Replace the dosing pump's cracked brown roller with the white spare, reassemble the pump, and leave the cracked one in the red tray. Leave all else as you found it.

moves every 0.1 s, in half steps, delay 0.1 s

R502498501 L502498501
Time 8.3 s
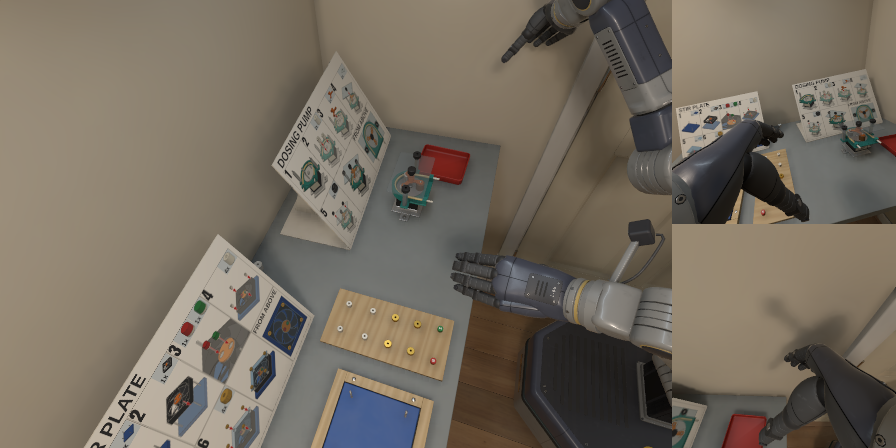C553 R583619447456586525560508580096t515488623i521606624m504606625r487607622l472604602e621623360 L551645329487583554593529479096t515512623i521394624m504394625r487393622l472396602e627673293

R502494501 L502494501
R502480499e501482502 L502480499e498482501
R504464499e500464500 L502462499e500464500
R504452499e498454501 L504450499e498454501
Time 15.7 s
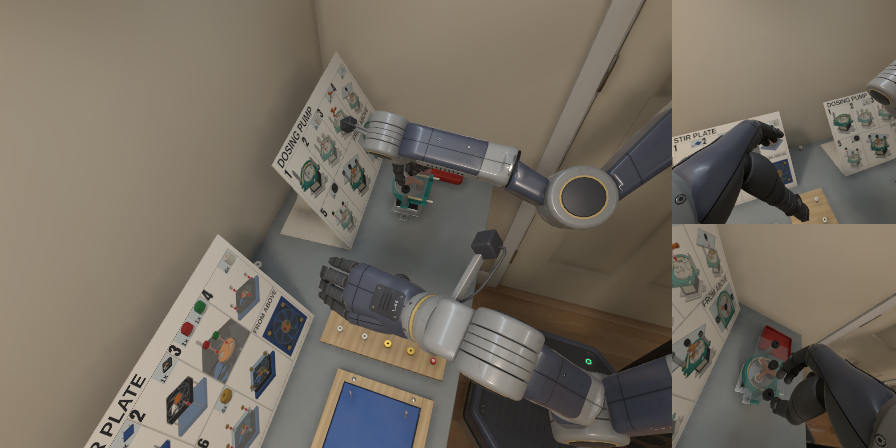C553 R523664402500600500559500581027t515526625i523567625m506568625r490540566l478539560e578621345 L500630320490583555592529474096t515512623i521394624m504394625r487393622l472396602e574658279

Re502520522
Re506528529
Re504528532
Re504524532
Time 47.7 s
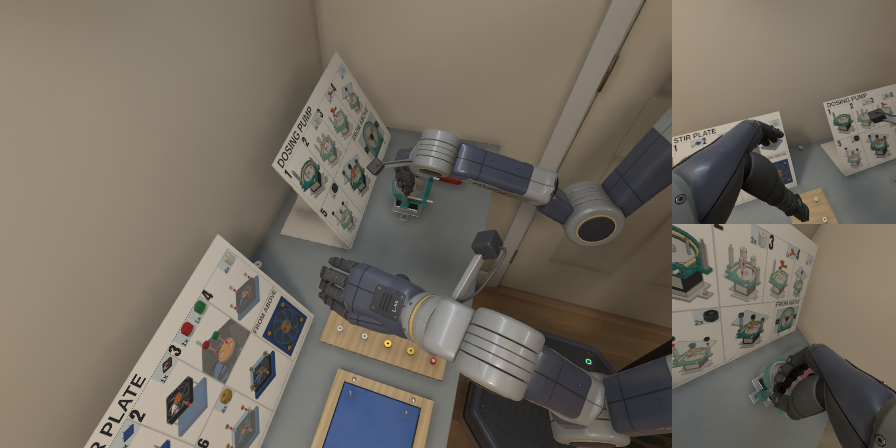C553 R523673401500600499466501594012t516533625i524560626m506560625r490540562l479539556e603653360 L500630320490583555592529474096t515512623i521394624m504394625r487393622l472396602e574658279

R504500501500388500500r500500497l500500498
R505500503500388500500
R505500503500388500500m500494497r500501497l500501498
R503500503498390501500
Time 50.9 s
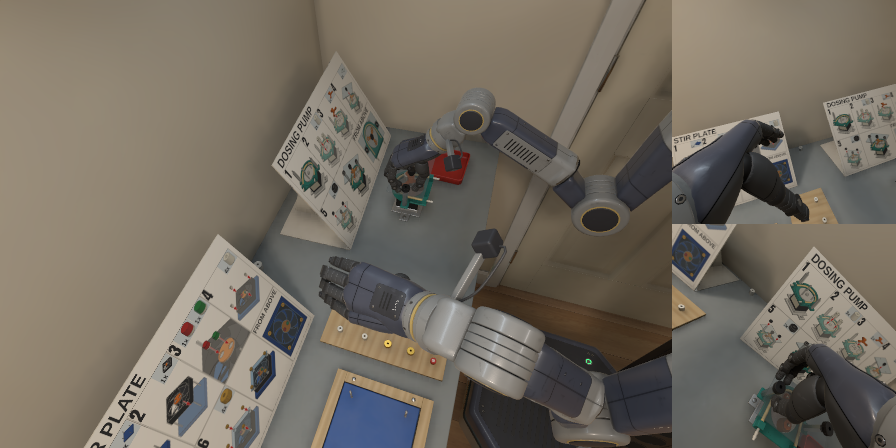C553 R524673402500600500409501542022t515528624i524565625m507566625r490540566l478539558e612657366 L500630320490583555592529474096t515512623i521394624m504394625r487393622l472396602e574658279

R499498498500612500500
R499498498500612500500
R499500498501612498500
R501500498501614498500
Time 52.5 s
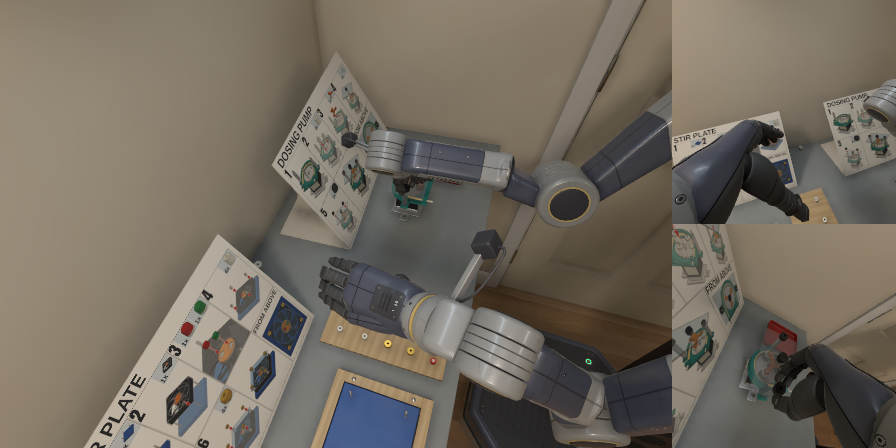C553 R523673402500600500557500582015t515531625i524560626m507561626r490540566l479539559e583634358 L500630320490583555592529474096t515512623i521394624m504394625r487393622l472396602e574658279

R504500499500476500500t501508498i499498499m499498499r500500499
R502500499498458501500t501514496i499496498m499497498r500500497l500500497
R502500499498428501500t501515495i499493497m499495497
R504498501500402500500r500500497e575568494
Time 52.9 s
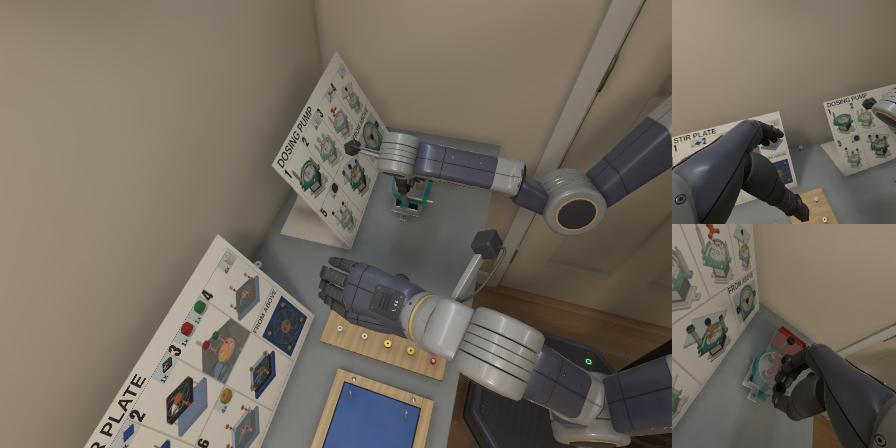C553 R523673401500600499527501596012t516533624i524560625m506560625r490540564l479539557e590642357 L500630320490583555592529474096t515512623i521394624m504394625r487393622l472396602e574658279

R504498501501390502500t500513496i499492498m500494498r500500497l501501498
R504498501500388500500l501501498
R504498501500388500500t499513496r500500497l501501498
R502500501500388500500l500500498
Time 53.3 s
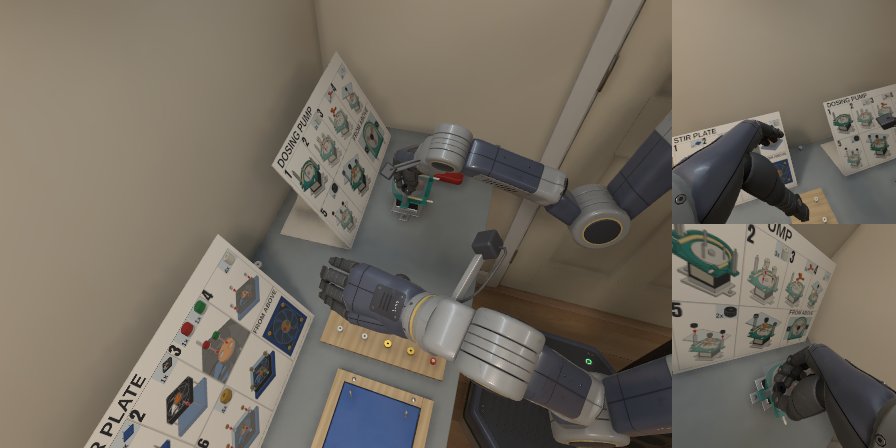C553 R524673401501600499447501585011t516534624i525560626m506560625r490540561l479540554e607654361 L500630320490583555592529474096t515512623i521394624m504394625r487393622l472396602e574658279

R503500503501388502500r500501497l500500498
R503498503501390502500
R503498503498390501500r500501498l500501498
R502500501498388501500
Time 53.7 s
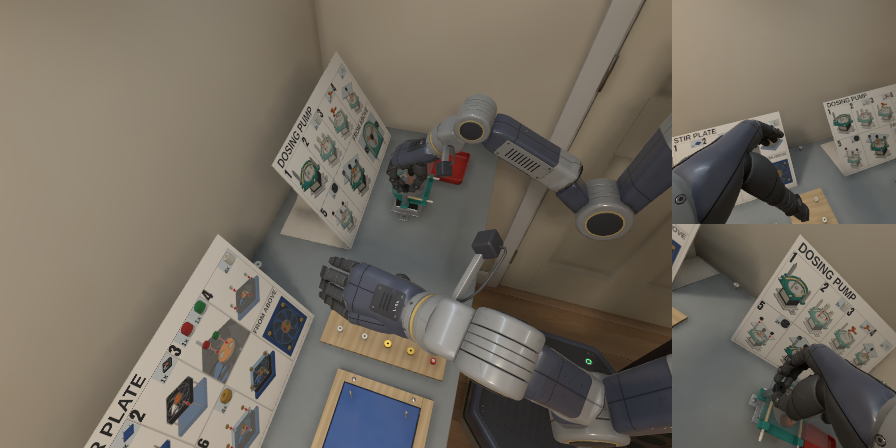C553 R524673401500600501404500528011t516534624i525560626m506560625r490541558l479541552e611657366 L500630320490583555592529474096t515512623i521394624m504394625r487393622l472396602e574658279

R501500502498388501500
R501498502498388501500r500501499
R501498502498388501500e431452558
R501498502498388501500
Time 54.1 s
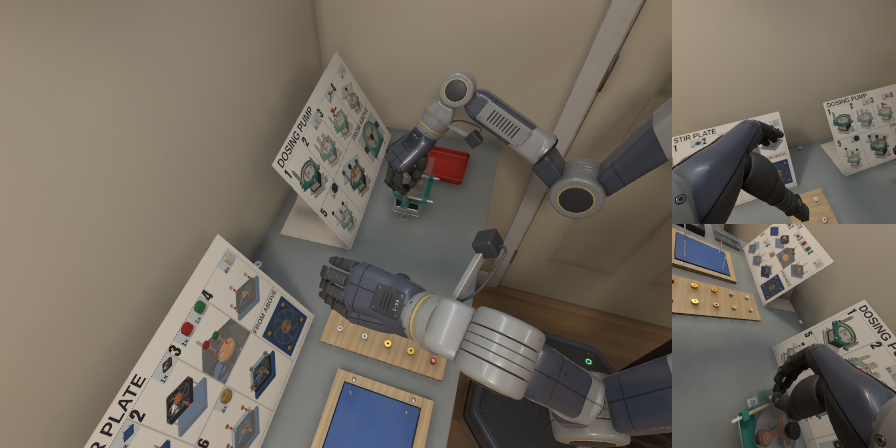C553 R524673402500600501421500439011t516533624i525559625m506560625r490542557l478541551e599650379 L500630320490583555592529474096t515512623i521394624m504394625r487393622l472396602e574658279

R500498500500388500500t499513496r499501499
R500498500500388500500
R498498501499388498500
R500496500499396498500
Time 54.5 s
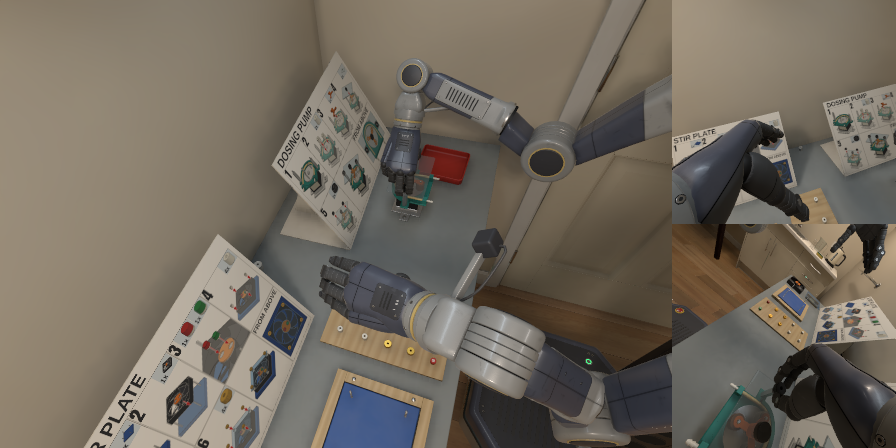C553 R523673402499600501492500400011t515533624i525559625m506559625r490542556l478541551e586635392 L500630320490583555592529474096t515512623i521394624m504394625r487393622l472396602e574658279

R502492501499434498500
R502490499
R502492499500496500500
hold
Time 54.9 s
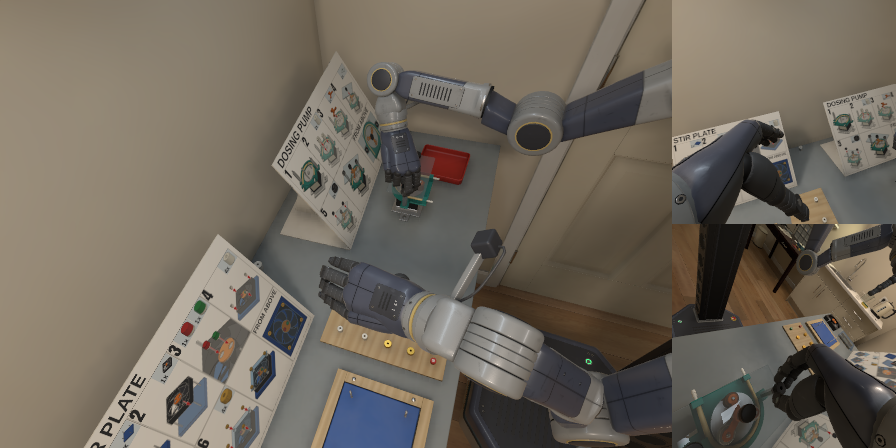C553 R523672402500600500521500402011t515533624i525559625m506560625r489542556l478541551e581628395 L500630320490583555592529474096t515512623i521394624m504394625r487393622l472396602e574658279

hold
hold
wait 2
R505496497
hold
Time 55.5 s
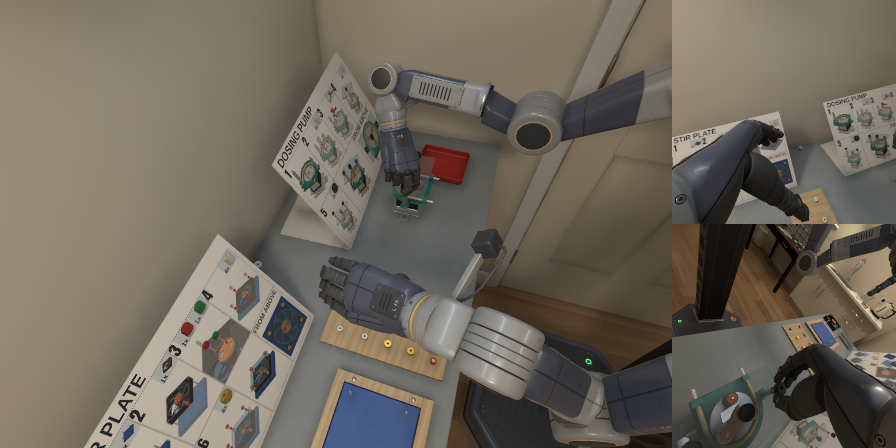C553 R523672402500600500521500402011t514533624i525559625m506561625r489542556l478541551e581627395 L500630320490583555592529474096t515512623i521394624m504394625r487393622l472396602e574658279

hold
hold
R506486498500508500500
R512474493500516500500t502512496i498493497r500501500e520520511
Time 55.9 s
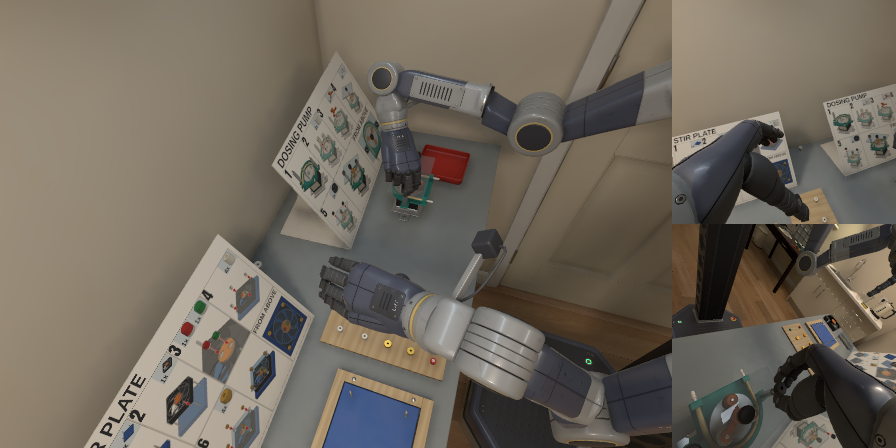C553 R523672402500600500521500402011t514533624i525559625m506561625r489542556l478541551e581628395 L500630320490583555592529474096t515512623i521394624m504394625r487393622l472396602e574658279

R523478484500526500500e540542516
R531488477500534500500e547554506
R533496475498538501500e546556488
R533500475498538501500
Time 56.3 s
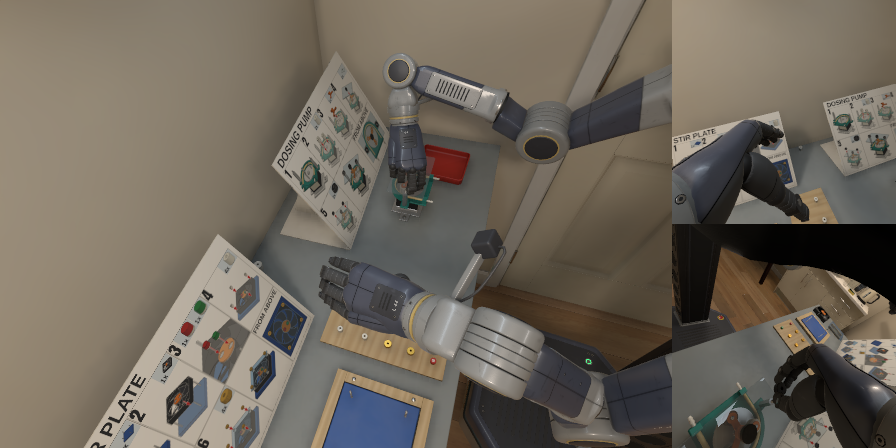C553 R527668399500600501503501400011t514533624i524559625m506560625r490543556l478541551e589637396 L500630320490583555592529474096t515512623i521394624m504394625r487393622l472396602e574658279

R533506475500538500500
R530510473499538498500
R531512475499538498500
R529514478500536500500
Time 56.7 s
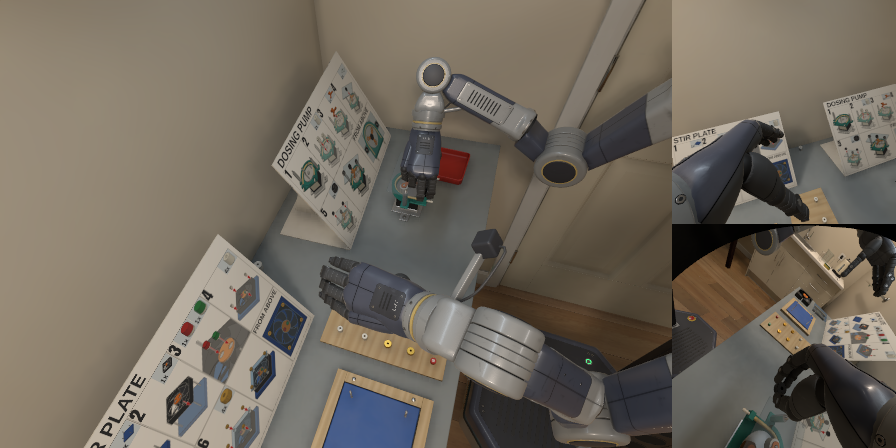C553 R534669392500600500471500404011t514533624i524559625m506560625r490543556l478541551e602650389 L500630320490583555592529474096t515512623i521394624m504394625r487393622l472396602e574658279

R529516478500536500500
R529516478500538500500
R529518478500538500500
R527522478500538500500
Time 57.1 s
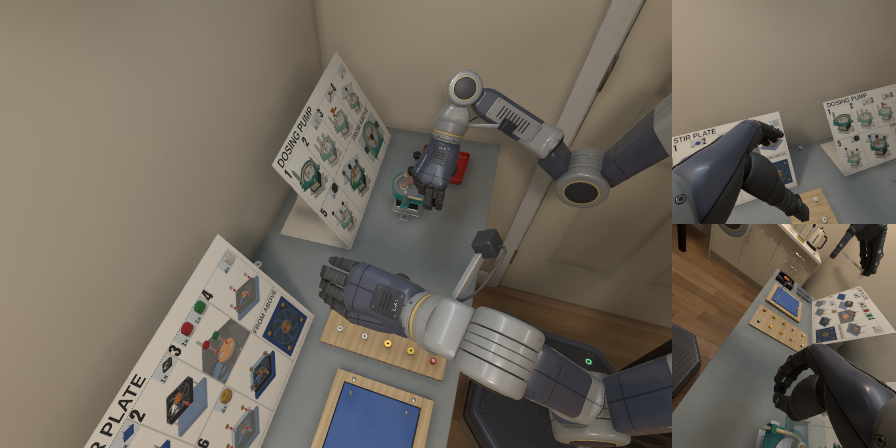C553 R540672388500600500448500415011t514533624i524559625m506560625r490543556l478541551e610656383 L500630320490583555592529474096t515512623i521394624m504394625r487393622l472396602e574658279

R525524479500538500500
R526524481500538500500
R524526481500536500500
R522528482500536500500
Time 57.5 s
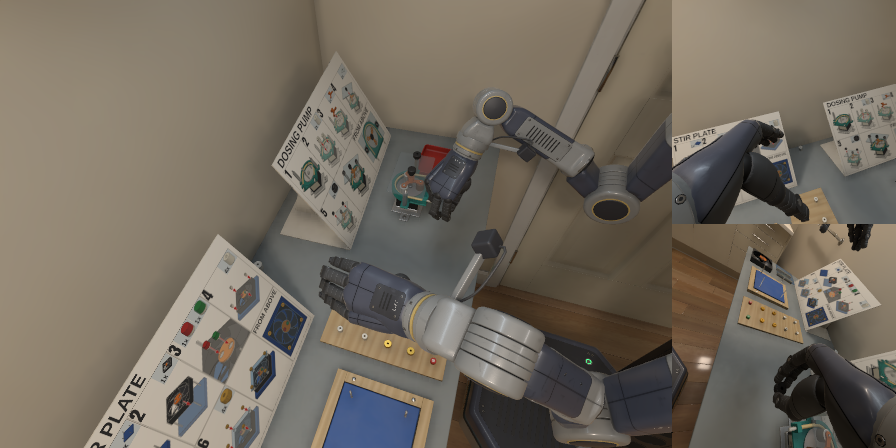C553 R545677384500600500426500433011t514533624i524559625m506560625r490543556l478541551e624661376 L500630320490583555592529474096t515512623i521394624m504394625r487393622l472396602e574658279

R523528484500538500500
R521530484501538502500
R519532487501538502500
R517534487500538500500
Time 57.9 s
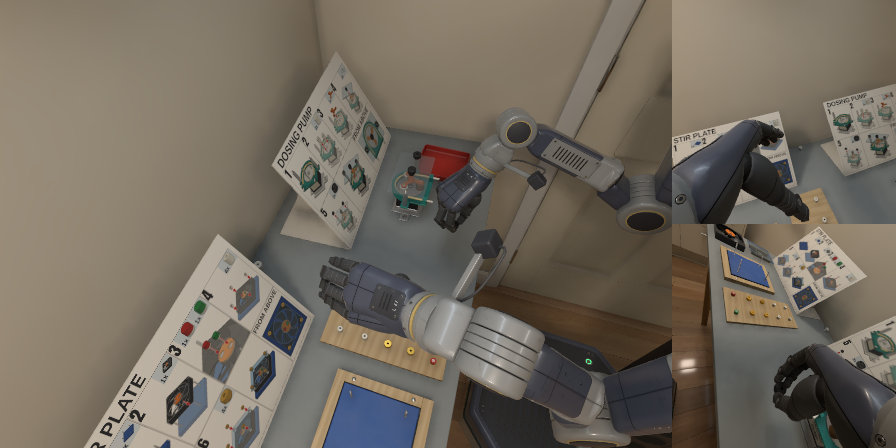C553 R550684380500600500410500457011t514533624i524559625m506560625r490543556l478541551e638663371 L500630320490583555592529474096t515512623i521394624m504394625r487393622l472396602e574658279

R515534488500536500500
R512534491500536500500t503512497i498494498
R511536493500538500500
R509538494500538500500
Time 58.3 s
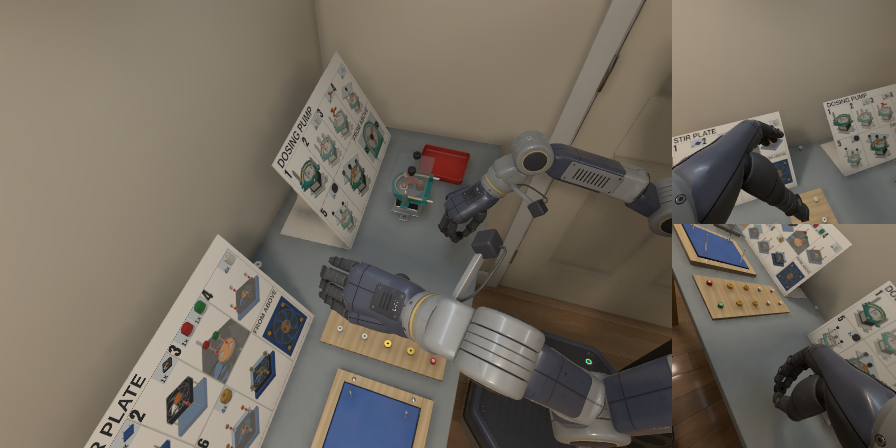C553 R553692378500600500401500487011t515533624i524559625m506560625r490543556l478541551e652662369 L500630320490583555592529474096t515512623i521394624m504394625r487393622l472396602e574658279

R507538494500538500500t501508498i499496499m501496498
R505536497500536500500
R504530499500530500500
R502522499500522500500i499495498
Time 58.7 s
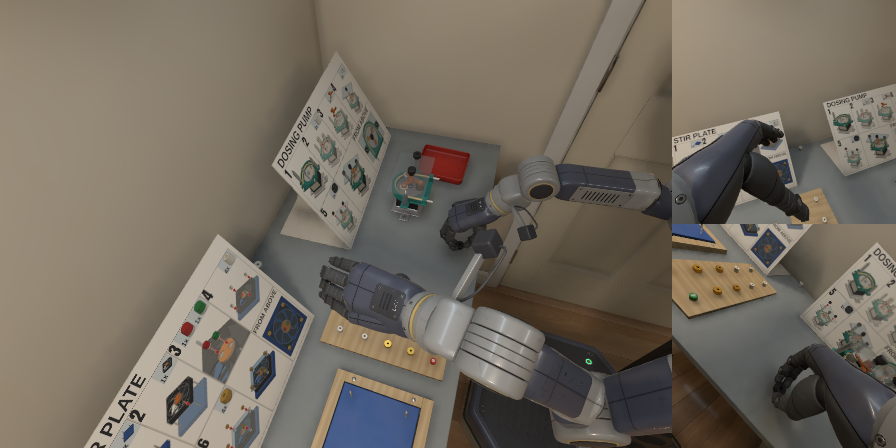C553 R554700377500600500401500514012t516533624i524560625m507560625r490543556l478541551e657662369 L500630320490583555592529474096t515512623i521394624m504394625r487393622l472396602e574658279

R502510499
hold
R502500499t500510497
hold
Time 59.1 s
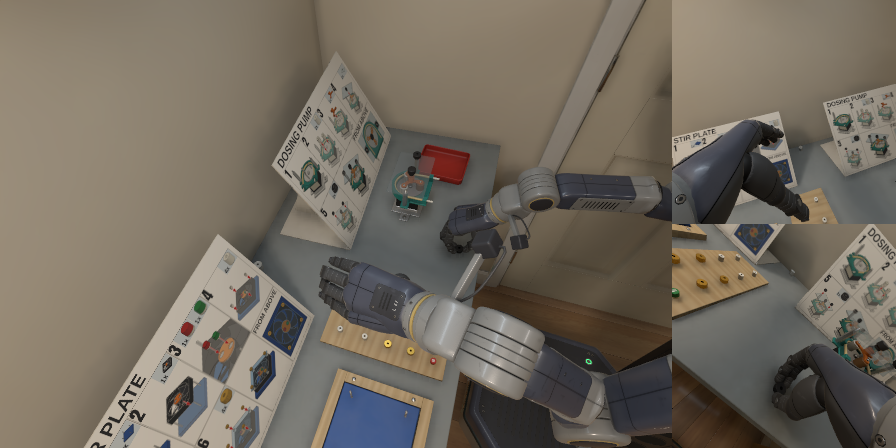C553 R554702377500600500402500521012t516532625i524560625m507560625r490543556l478541551e657662369 L500630320490583555592529474096t515512623i521394624m504394625r487393622l472396602e574658279

Ri499494498
hold
Rt501510497
R500502500t501511497
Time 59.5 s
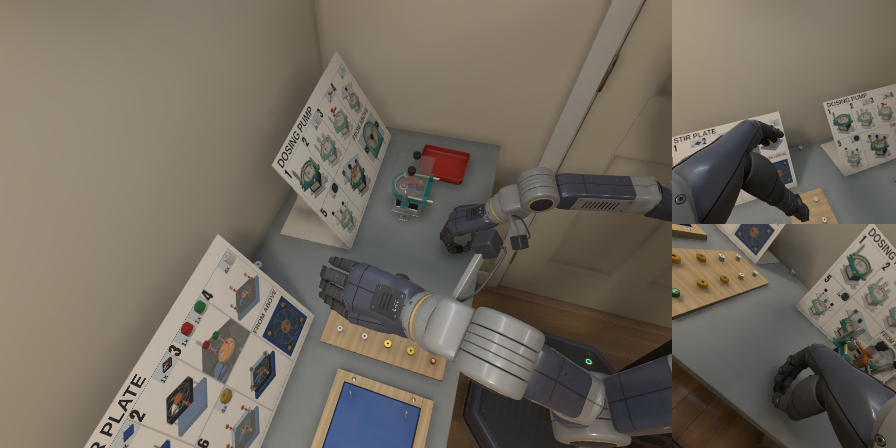C553 R554703377500600500402500521012t515533624i524559625m507560625r490543556l478541551e657662369 L500630320490583555592529474096t515512623i521394624m504394625r487393622l472396602e574658279

hold
Rt501512496i498494498m499495498
hold
hold
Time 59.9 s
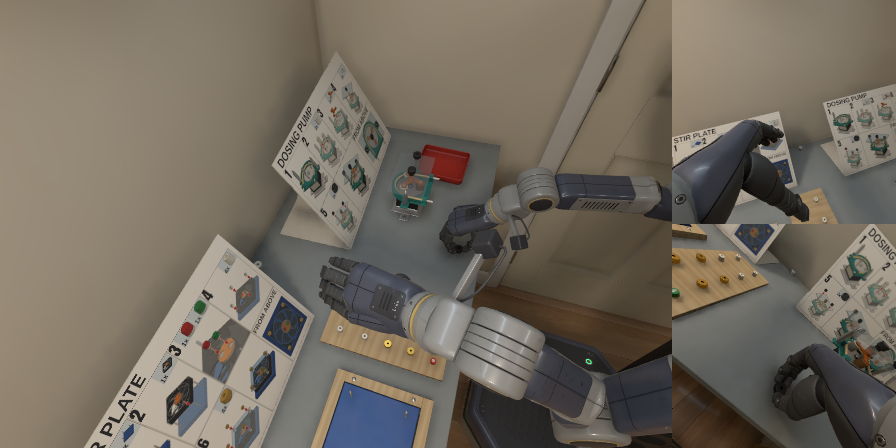C553 R554703377500600500402500521012t515533624i524559625m506560625r490543556l478541551e657662369 L500630320490583555592529474096t515512623i521394624m504394625r487393622l472396602e574658279

R502500501500502500500t500506498i500497499m500497499
Rt500500501i501500500m501500500
Rt500498500i500501500m501502500
Rt500498500i500503500m500503500
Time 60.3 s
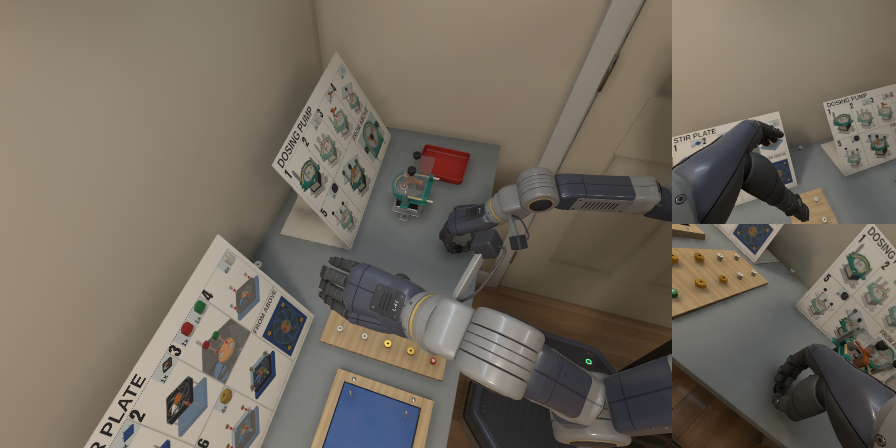C553 R554703377500600500402500522015t515531625i524560625m507561625r490543556l478541551e657662369 L500630320490583555592529474096t515512623i521394624m504394625r487393622l472396602e574658279

Rt500497500i500504500m500504500
R500496500t500495500i500506500m500505500r500499502l500499501
R500480500501506502500r500500504l501497503
R500466500501512502500m500503500r500499504l501498505
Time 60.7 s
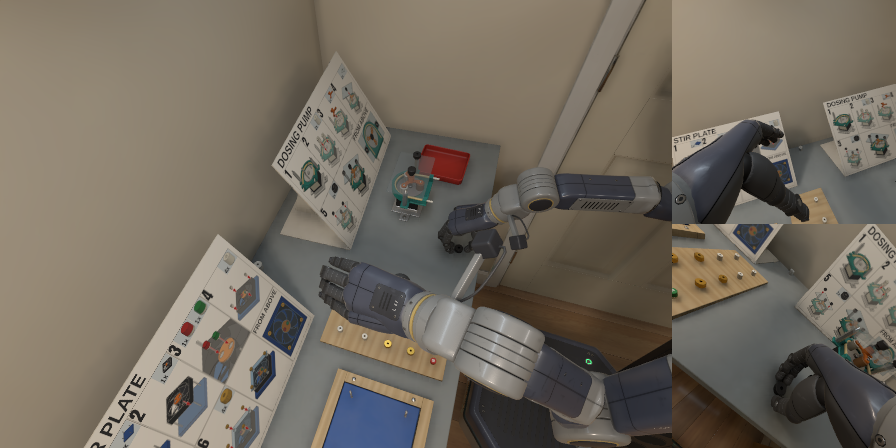C553 R553701377500600500403500523025t515527625i524566625m507566625r490542558l478540552e656662369 L500630320490583555592529474096t515512623i521394624m504394625r487393622l472396602e574658279

R501460504500522500500
R498456509500530500500i500501500r500497504
R495456514500536500500r500498505l500500502
R494460518500538500500r500498503
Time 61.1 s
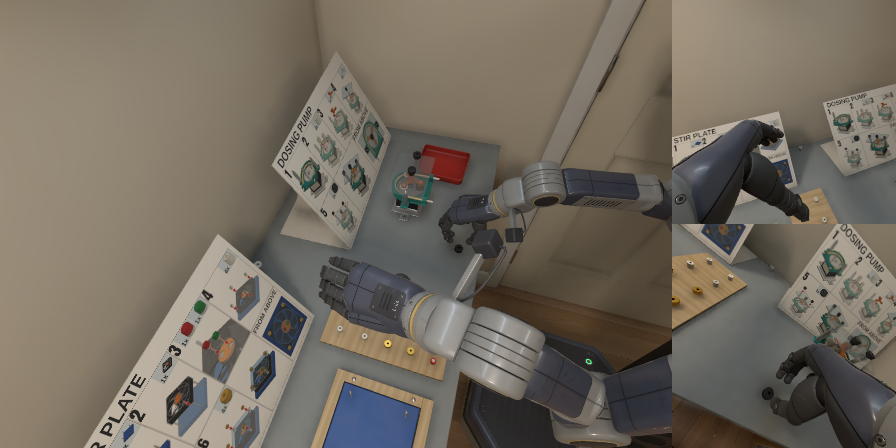C553 R553692379500600500410500543027t515526624i524568625m507568625r490540563l479539557e653662370 L500630320490583555592529474096t515512623i521394624m504394625r487393622l472396602e574658279

R492462523500538500500r500500502l500500502
R490464525500536500500r500501501
R491466527499536498500l501500502
R491468529501536498500r500500501
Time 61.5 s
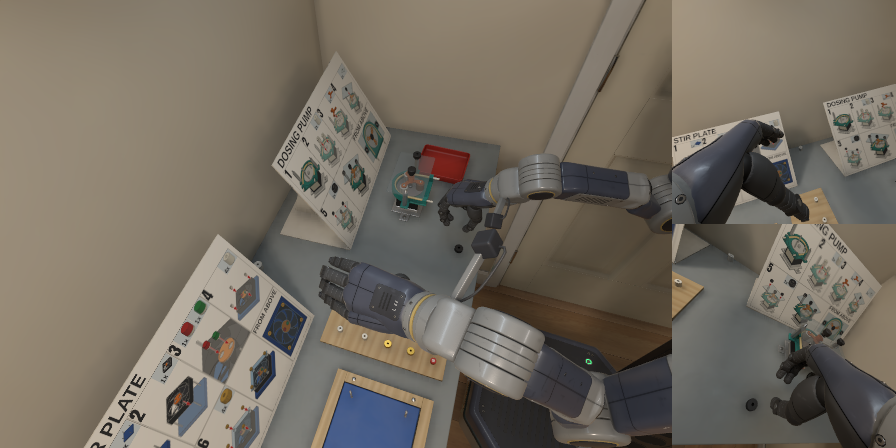C553 R551684384500600499425500567027t515526624i524568625m507568625r490540566l478539559e643663372 L500630320490583555592529474096t515512623i521394624m504394625r487393622l472396602e574658279

R489470530502536499500
R490472532500536500500
R490472534500538500500
R488472534500538500500
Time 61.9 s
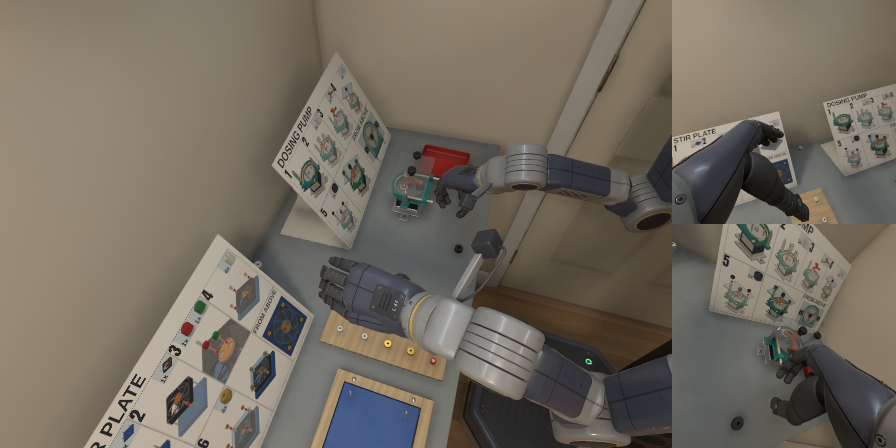C553 R548678391500600500447500585027t515526624i524568625m507568625r490540566l479539560e632663373 L500630320490583555592529474096t515512623i521394624m504394625r487393622l472396602e574658279

R487476535500536500500
R487476535500536500500
R489476536500538500500
R489478536500536500500
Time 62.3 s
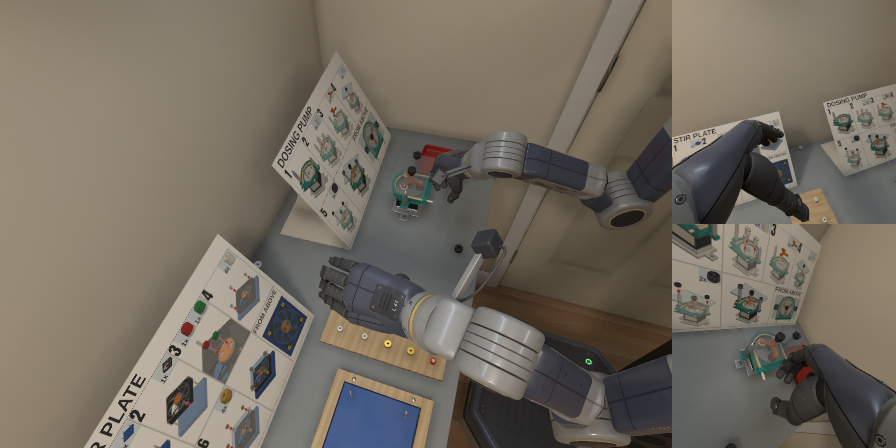C553 R545673399500600499473500596027t515526624i524568625m507568625r490540566l479539560e621661374 L500630320490583555592529474096t515512623i521394624m504394625r487393622l472396602e574658279

R487480537502536499500
R487480537502536499500
R487480537500536500500
R488482539500538500500
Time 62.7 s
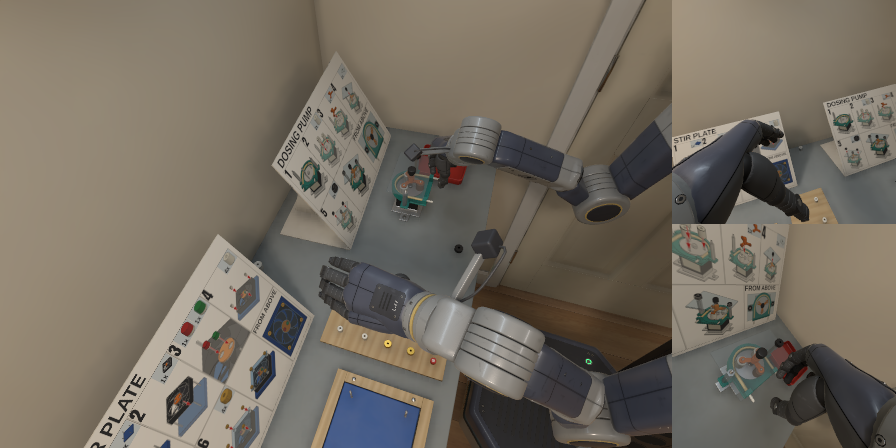C553 R541669407500600500500500600027t515526624i524568625m507568625r490540566l479539560e610657376 L500630320490583555592529474096t515512623i521394624m504394625r487393622l472396602e574658279

R486484539500538500500
R486486539500536500500
R488488540500536500500
R486490541501536502500
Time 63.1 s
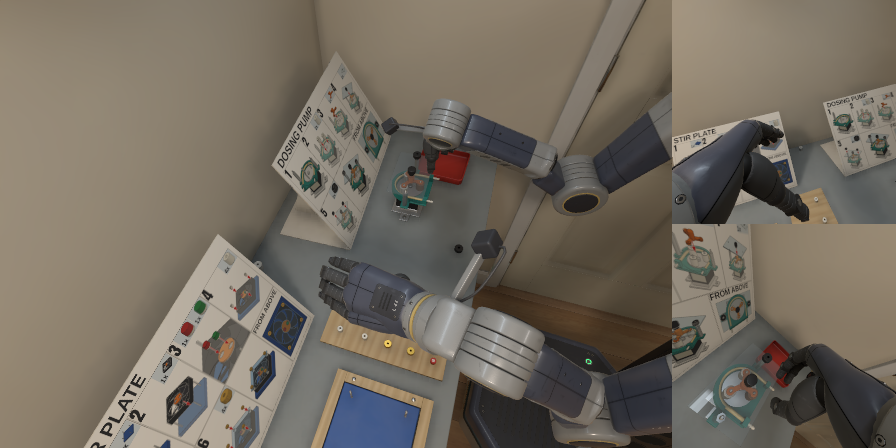C553 R538666415500600500524500597027t515526624i524568625m507568625r490540566l479539560e602652377 L500630320490583555592529474096t515512623i521394624m504394625r487393622l472396602e574658279

R486492541501536502500
R486496541500538500500
R488504539500538500500
R488514534500536500500
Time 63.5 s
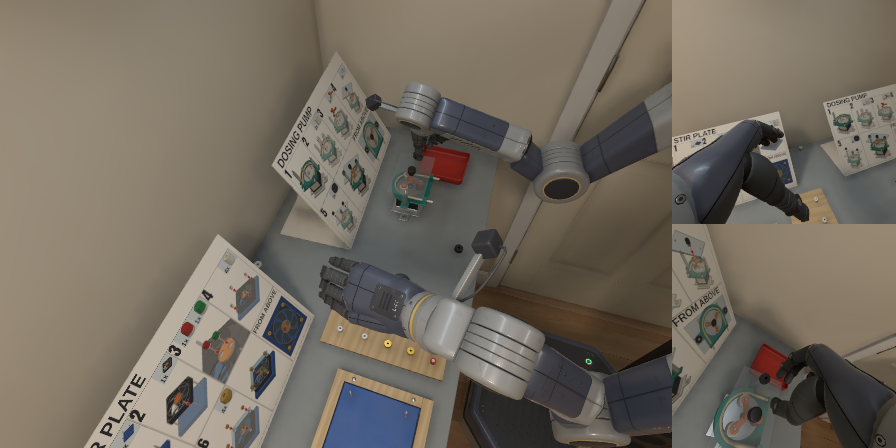C553 R534666425500600500554500584027t515526624i524568625m507568625r490540566l479539560e590643381 L500630320490583555592529474096t515512623i521394624m504394625r487393622l472396602e574658279

R492524525500536500500
R496530516502534499500
R500530506502528501500
R502524499501520502500
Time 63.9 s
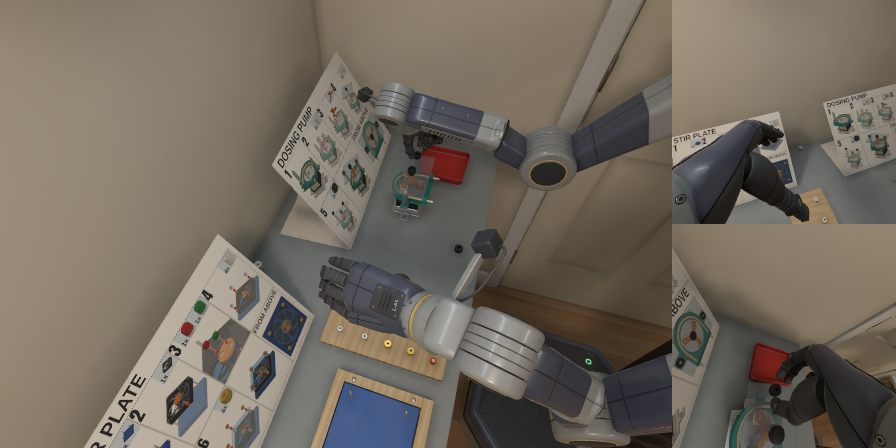C553 R533672429500600500573500568027t515526624i524568625m507568625r490540566l479539560e585637382 L500630320490583555592529474096t515512623i521394624m504394625r487393622l472396602e574658279

R503514497
hold
hold
hold
